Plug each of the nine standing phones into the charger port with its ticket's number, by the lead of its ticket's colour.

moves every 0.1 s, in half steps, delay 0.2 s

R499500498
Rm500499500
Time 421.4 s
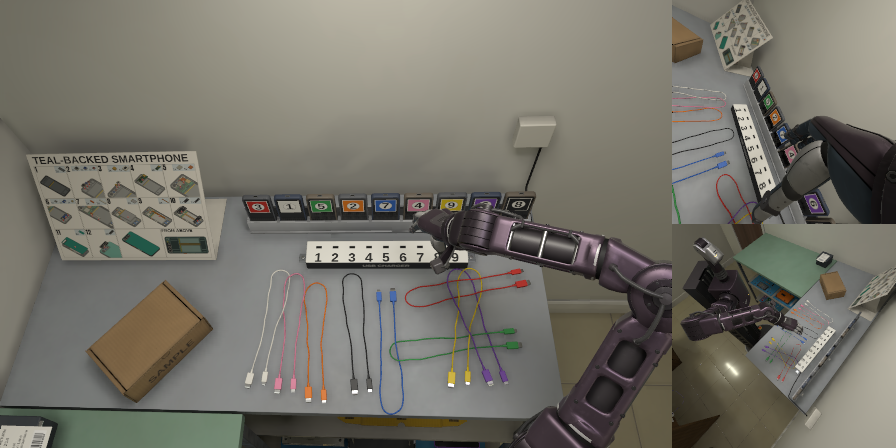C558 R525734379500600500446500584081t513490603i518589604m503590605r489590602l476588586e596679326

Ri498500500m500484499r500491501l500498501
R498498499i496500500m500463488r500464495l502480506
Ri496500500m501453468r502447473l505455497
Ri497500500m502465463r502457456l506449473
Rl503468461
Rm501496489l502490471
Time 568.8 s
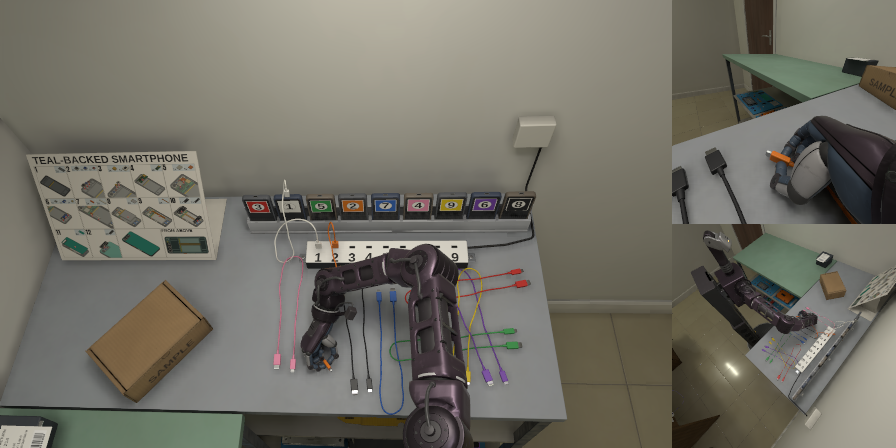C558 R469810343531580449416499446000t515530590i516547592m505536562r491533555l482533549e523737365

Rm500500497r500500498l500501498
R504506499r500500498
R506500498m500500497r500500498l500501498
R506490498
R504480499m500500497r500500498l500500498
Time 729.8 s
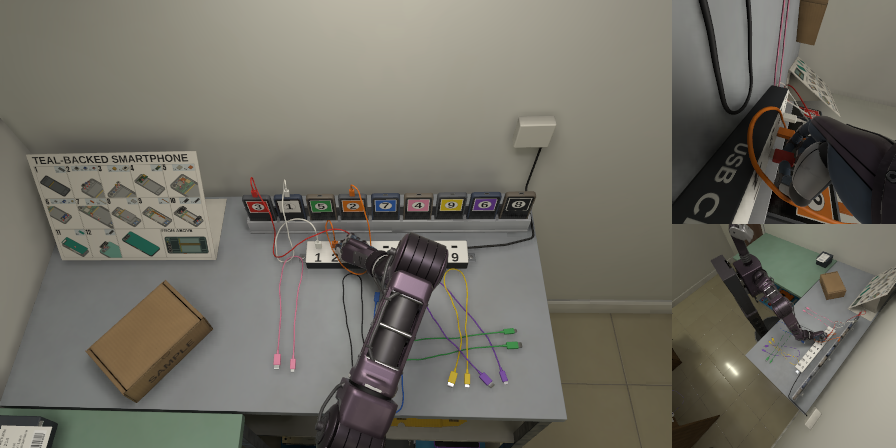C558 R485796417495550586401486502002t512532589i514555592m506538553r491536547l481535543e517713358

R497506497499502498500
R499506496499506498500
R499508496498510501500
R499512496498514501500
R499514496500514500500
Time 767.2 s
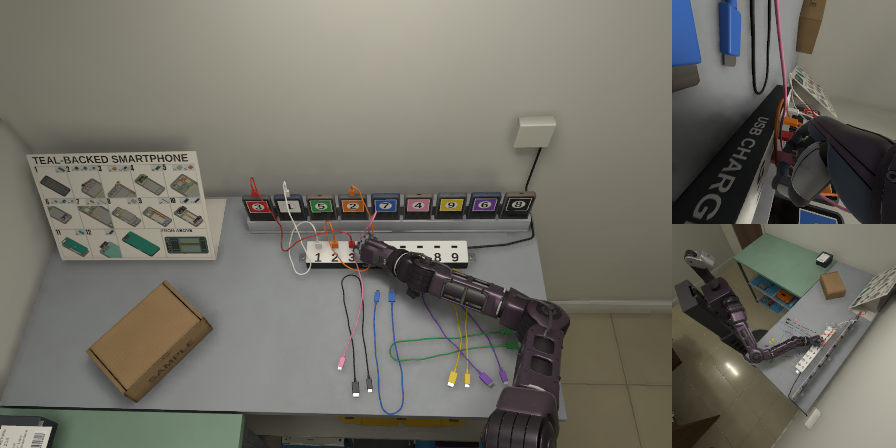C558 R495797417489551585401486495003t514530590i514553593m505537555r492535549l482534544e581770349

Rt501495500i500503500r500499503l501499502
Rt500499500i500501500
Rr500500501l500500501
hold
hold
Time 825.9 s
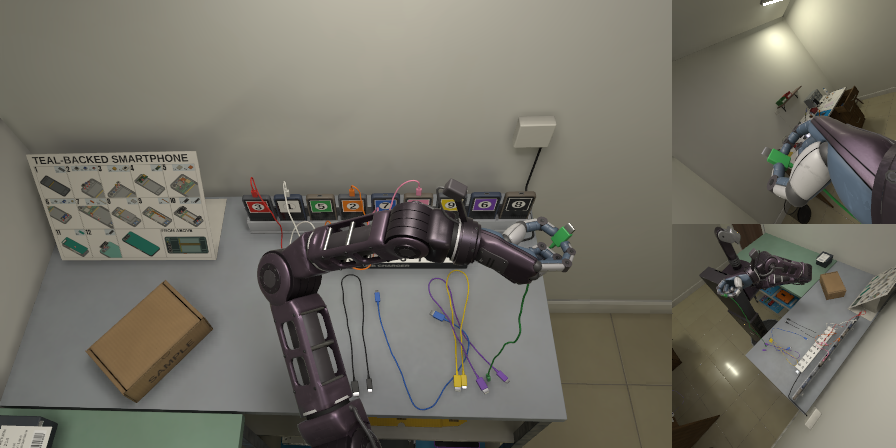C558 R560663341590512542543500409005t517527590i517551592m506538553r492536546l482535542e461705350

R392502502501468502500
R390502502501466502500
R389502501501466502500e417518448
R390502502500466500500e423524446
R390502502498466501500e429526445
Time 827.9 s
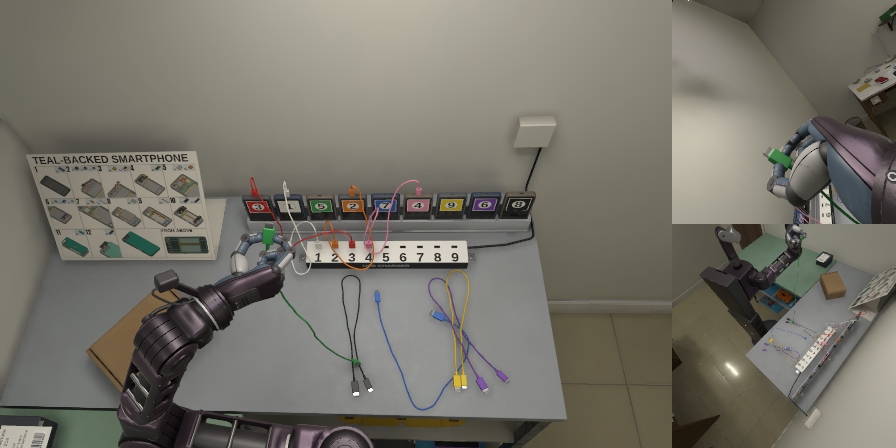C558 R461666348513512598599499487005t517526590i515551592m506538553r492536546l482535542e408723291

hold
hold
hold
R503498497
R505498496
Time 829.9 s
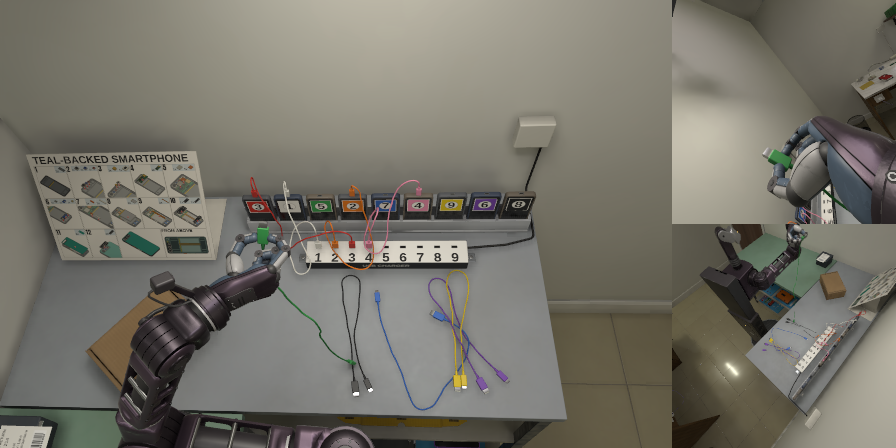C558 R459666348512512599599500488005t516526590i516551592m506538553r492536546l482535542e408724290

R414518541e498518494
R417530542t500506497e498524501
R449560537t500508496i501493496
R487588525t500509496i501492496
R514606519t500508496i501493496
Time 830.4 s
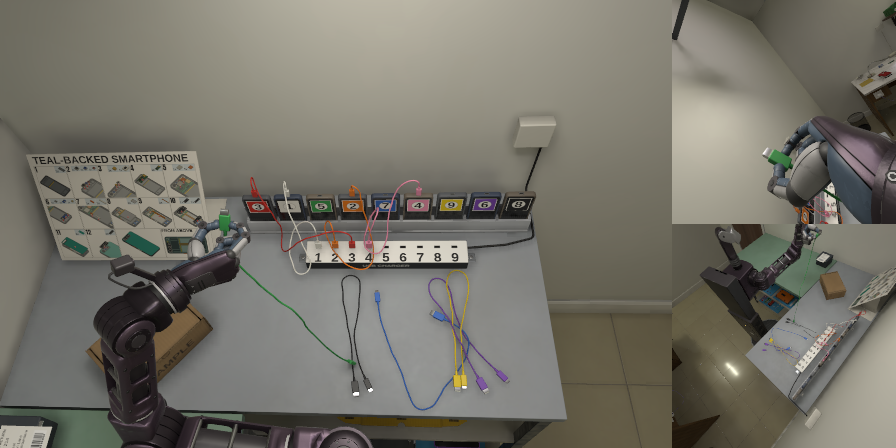C558 R442670357512512599599499488005t516526590i516551592m506538553r492536546l482535542e408728289

R522608516t500509496i501492496e512602505
R523604514t501510495i502490495e517598507
R521594513t501512494i502489494e520586504
R516572510t501513494i502488493
R512550505
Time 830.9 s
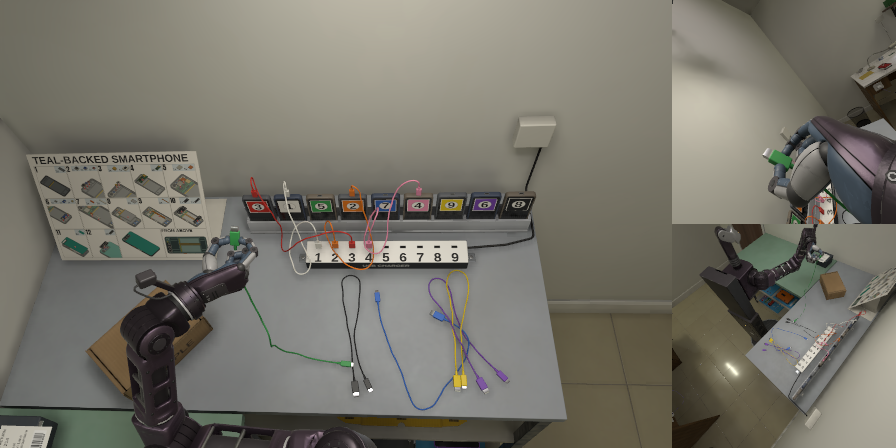C558 R442694363511511599599499489005t515526590i515551592m506538553r492536546l482535542e409750290

R507526502
Rt501509496i502492496
Rt500506497i501495497
hold
hold
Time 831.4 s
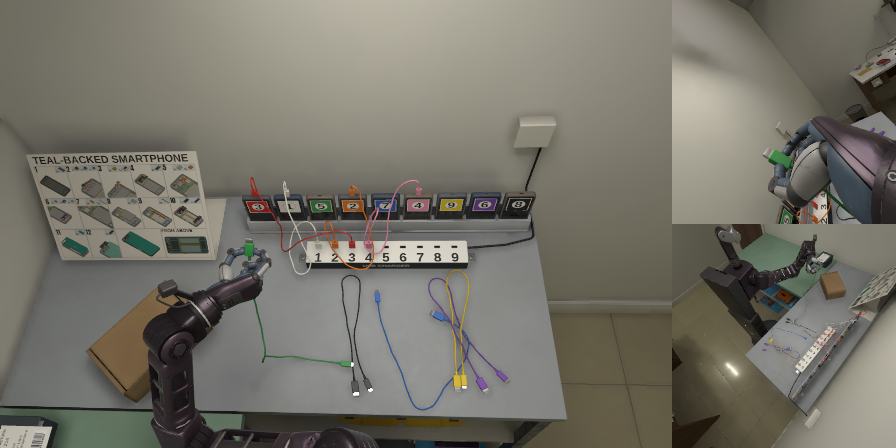C558 R444706365511512599599500489005t515527590i515551592m506538553r492536546l482535542e412760289

hold
hold
hold
hold
B500500495
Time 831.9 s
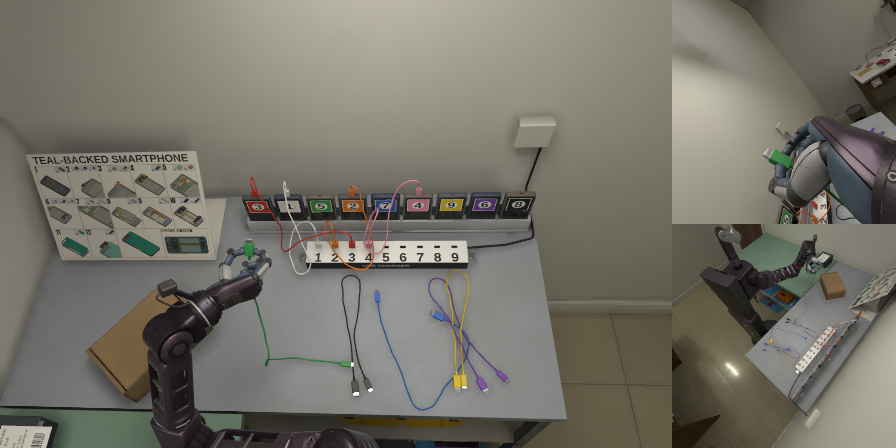C558 R444706365511512599599500489005t515527590i515551591m506538553r492536546l482535542e412759289

B500500484
B500500468
B500500453
B499500441
B499501432
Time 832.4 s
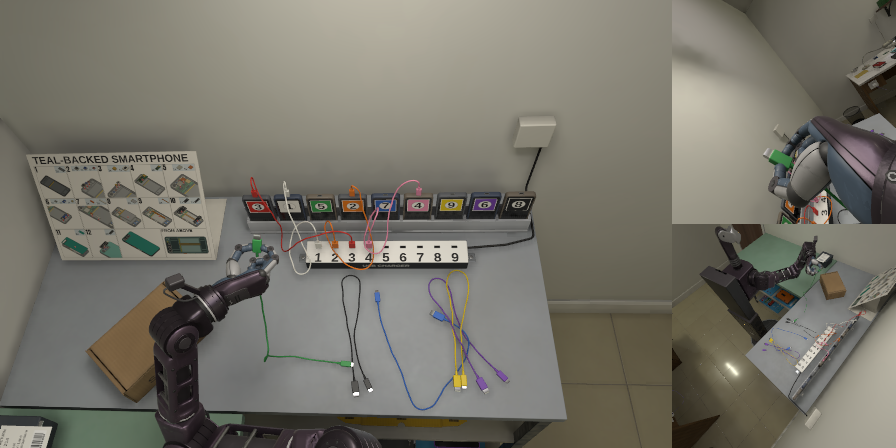C558 R450706367516512598599499484005t515527590i515551591m506538553r492536546l482535542e414759293

B499501428
B500500428
R501498496 B500500432
B500500439
B500500449
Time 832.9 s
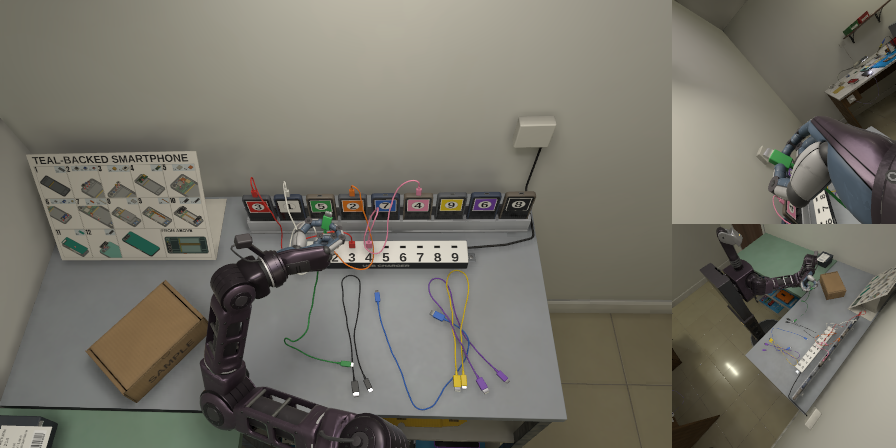C558 R482706377539512591592500461005t515527590i515551591m506538553r492536546l482535542e429759314

B500500465
B500500481
hold
hold
hold
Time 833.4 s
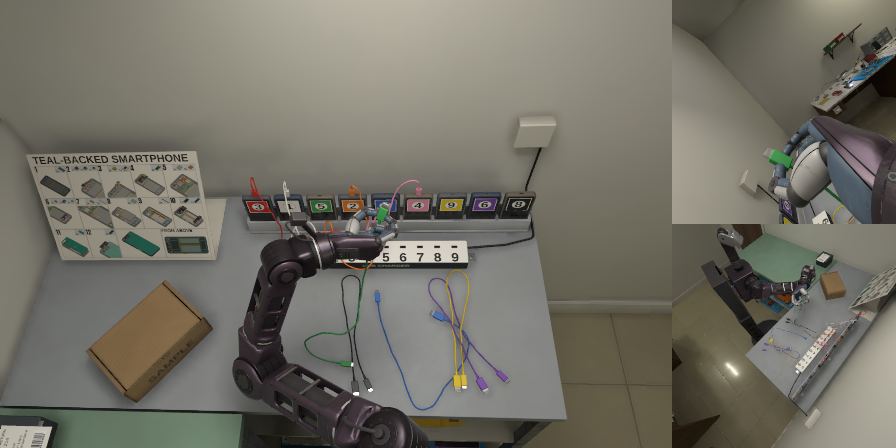C558 R503706380553512584585500447005t515527590i515551591m506538553r492536546l482535542e441759326

hold
hold
hold
hold
hold
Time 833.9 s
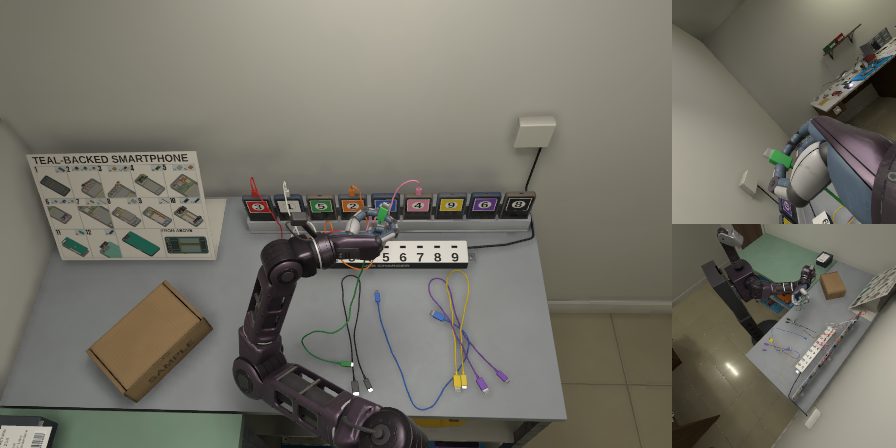C558 R503706380553512584585500447005t515527590i515551591m506538553r492536546l482535542e441759326

hold
hold
hold
R500506500502502506500
R501514502505506515500
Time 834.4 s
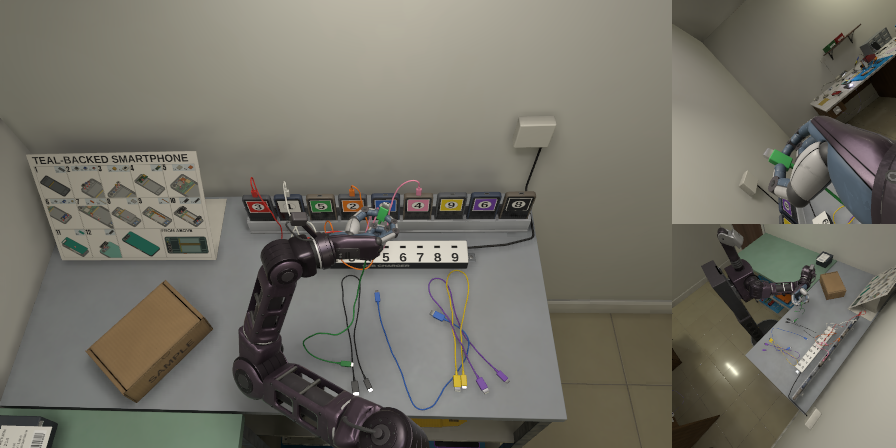C558 R503706380553512584585500447005t515527590i515551591m506538553r492536546l482535542e441759326

R502526508508510527500
R504536511512514538500e482458495
R505546517515518548500e471436486
R503552518515520554500e464412480
R503554518515520556500t500507497i501493497e472406484
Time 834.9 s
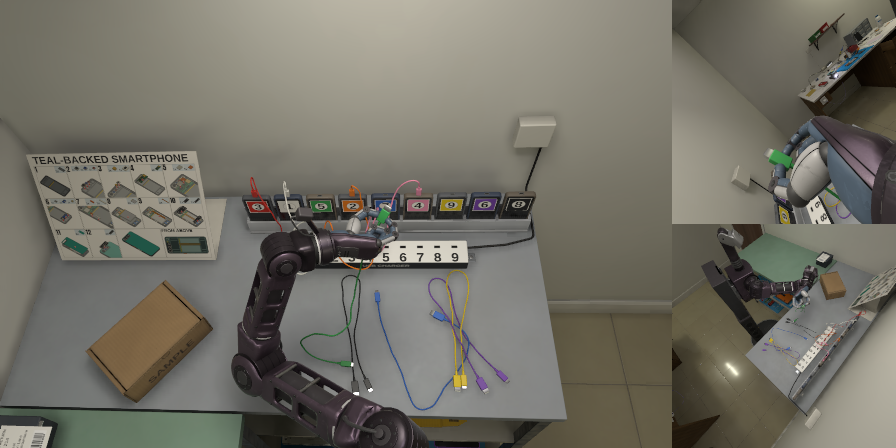C558 R504710382556517581580515442005t515527590i515551591m506538553r492536546l482535542e440756326

R503556518515520556500t500508496i501492496e478398484
R504556520518520557500t501509496i502491496
R504556520518520557500t501511495i502489495e498394494
R506554519518520557500t501512494i502488494e507384496
R503554518516520558500e518378499
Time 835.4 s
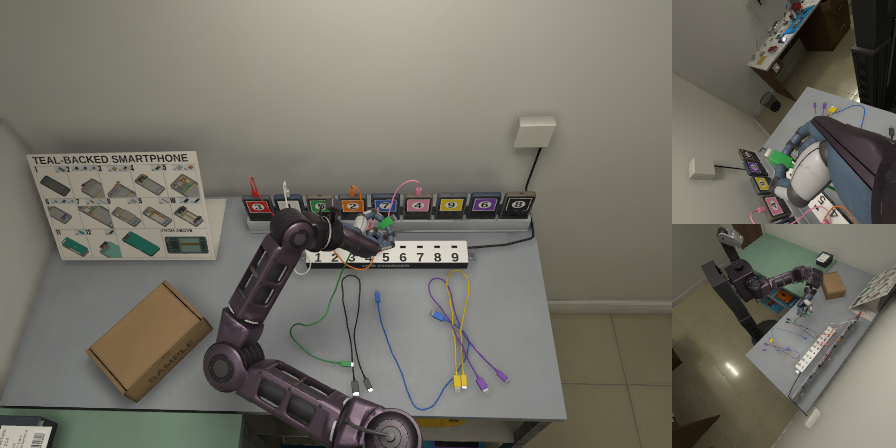C558 R504724387558532575553555435005t515527590i515551591m506538553r492536546l482535542e434735323

R505552517515522556500e529406514
R506554519515520556500e537414520
R506554519517520555500e541428525
R505556517518520557500
R505554517518520557500
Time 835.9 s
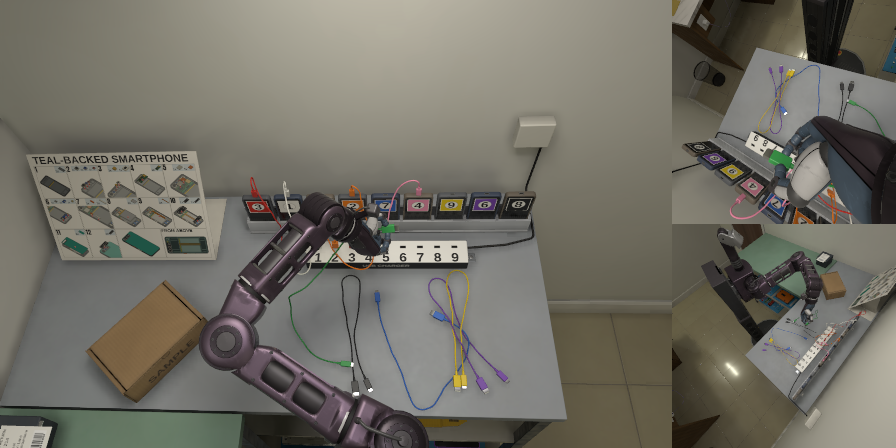C558 R505739392551549571509579439005t515527590i515551592m506538553r492536546l482535542e439710324

R506554519518520557500
R506554519515520556500
R505554517515520556500
R505554517518520557500
R505554517517520555500
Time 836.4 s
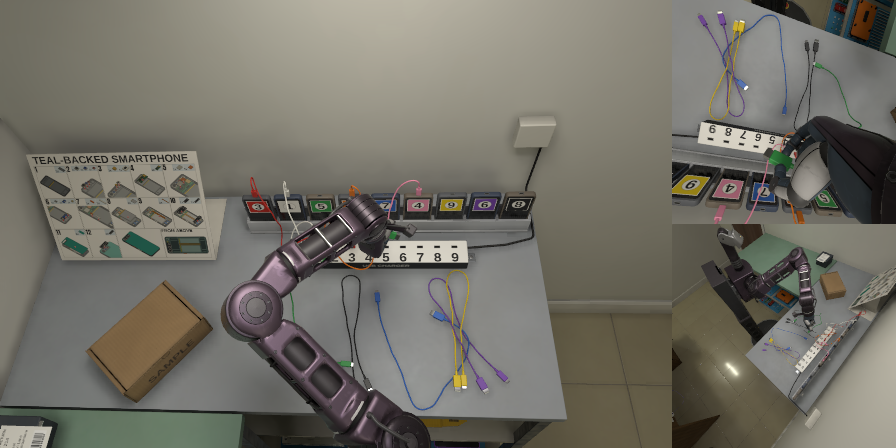C558 R506753397538560571460579454005t515527590i515551592m506538553r492536546l482535542e451698332

R506554519517522555500
R506556519516522558500
R506556519518520557500e606486551
R505556517517520555500e620490549
R505556517517520555500e631500546
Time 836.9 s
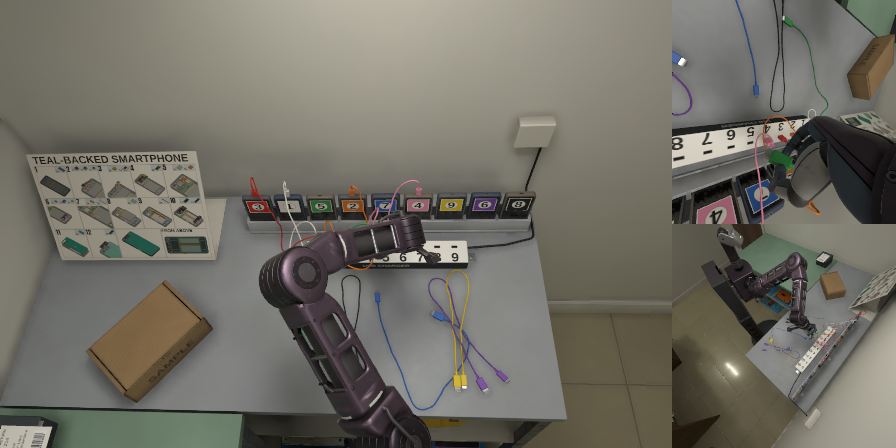C558 R507767403521564574421555475005t515527590i515551592m506538553r492536546l482535542e468692344

R506556519517520555500e631520546
R504560526515518550500t501511495i502490495e615546546
R504560532513516542500t500507497i501493497
R501546537508510527500t500508496i501492496
R500528535t501509495i502491495
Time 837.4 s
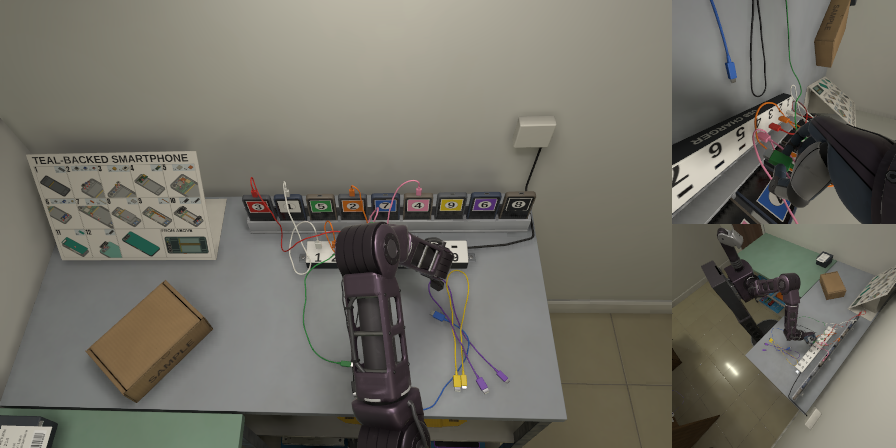C558 R508781408505559581401516495005t515527590i515551592m506538553r492536546l482535542e498694355

R498510521t501508496i502492496
R500504506500500500500t500506497i501494497
hold
R499498498
hold
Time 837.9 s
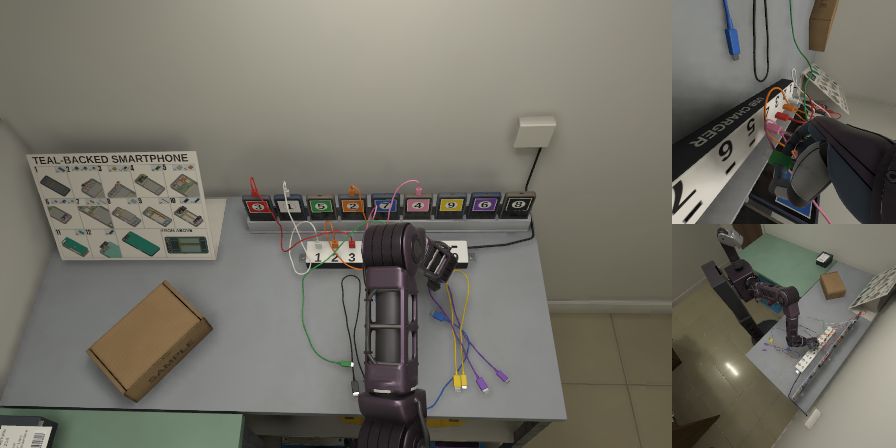C558 R508788415502556583400504500005t515527590i516551592m506538553r492536546l482535542e505703359

hold
hold
R496498499
hold
hold
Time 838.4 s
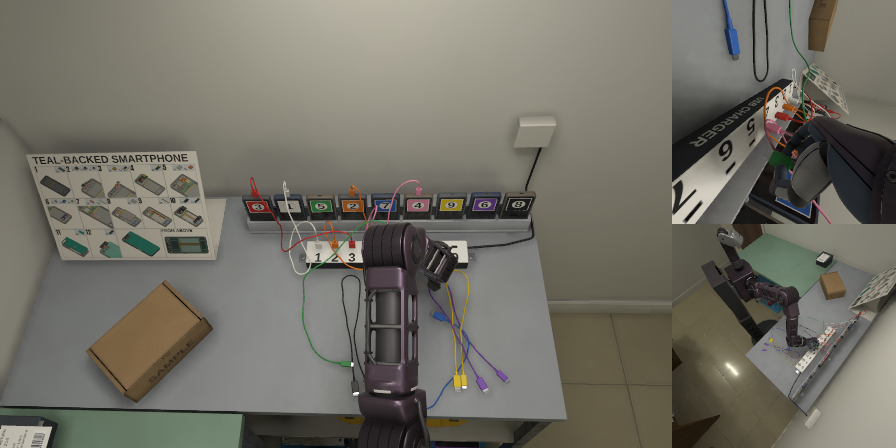C558 R508788415502557582400503500005t514526590i515551592m506538553r492536546l482535542e506703359

hold
R498506501505500503500
R497512503509498508500
R497520505514498510500
R497524505514498510500
R497526503
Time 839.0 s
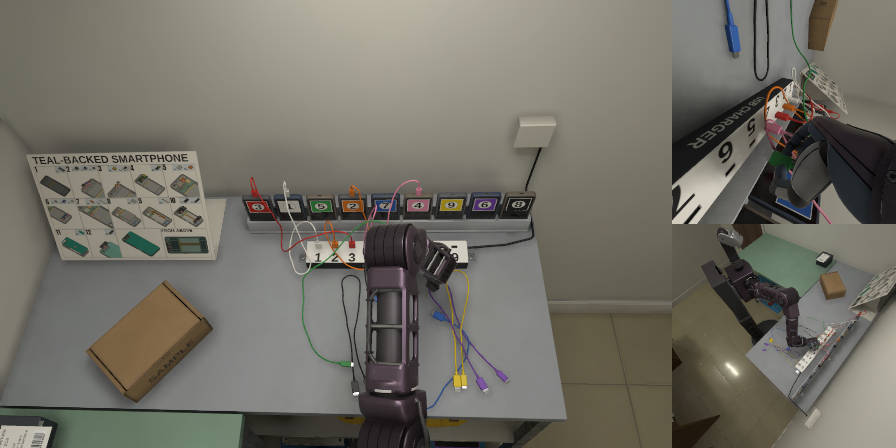C558 R508789416500554584400501499005t514526590i515551592m506538553r492536546l482535542e507704360

R494524500505498503500
R487516498
R485506498
R487498498
hold
